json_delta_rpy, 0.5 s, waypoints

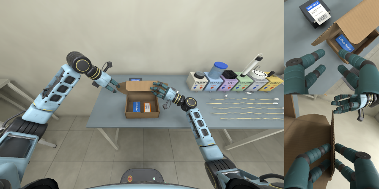R 550 -69 219, 48 86 15, -30 0 95, 3, tips 19 -8 130, 19 12 131, -19 9 131, -19 -10 131. L 531 162 236, 31 -34 -89, -64 -77 7, 26, tips 19 21 131, 19 -21 131, -19 -21 131, -19 21 131. Base. Head 0 48. Camera 132 0 617, 67 0 -74, 0 -100 0

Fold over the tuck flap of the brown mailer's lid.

{"right": {"position": {"x": -0.1, "y": -8.7, "z": 21.1}, "rotation": {"roll": 0.0, "pitch": 25.2, "yaw": 0.0}, "grip": 0.25, "thumb": {"thumb_x": 0.0, "thumb_y": -12.0, "thumb_z": 1.1}, "index": {"index_x": 0.0, "index_y": 13.4, "index_z": -1.3}, "middle": {"middle_x": 0.0, "middle_y": 10.9, "middle_z": -0.6}, "ring": {"ring_x": 0.0, "ring_y": -10.3, "ring_z": 0.1}}, "left": {"position": {"x": 20.6, "y": 6.3, "z": 12.7}, "rotation": {"roll": -1.8, "pitch": -2.4, "yaw": -12.2}, "grip": 0.24, "thumb": {"thumb_x": 0.0, "thumb_y": 0.4, "thumb_z": 0.3}, "index": {"index_x": 0.0, "index_y": -0.3, "index_z": 0.1}, "middle": {"middle_x": 0.0, "middle_y": -0.4, "middle_z": 0.1}, "ring": {"ring_x": 0.0, "ring_y": -0.4, "ring_z": 0.1}}, "head": {"pan": -0.1, "tilt": 0.0}}
